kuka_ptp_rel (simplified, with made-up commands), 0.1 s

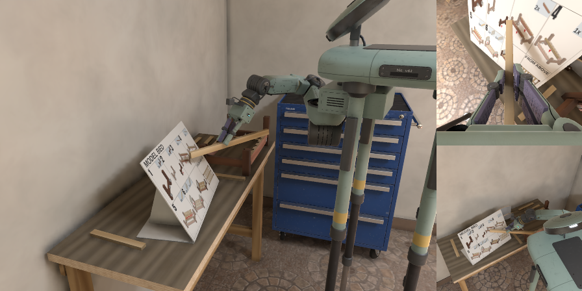R joints 68 101 -62 143 -69 58 16, 540 178 221, 24 60 -76, 91 -41 -4, 15. Torso joints 620. Base. Camera -106 1187 660, 52 -77 -36, -83 -55 -2

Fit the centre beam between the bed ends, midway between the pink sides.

PTP_REL {A1 1.81, A2 1.11, A3 1.55, A4 -0.43, A5 0.62, A6 0.73, A7 2.80}
GRIP(0.0)
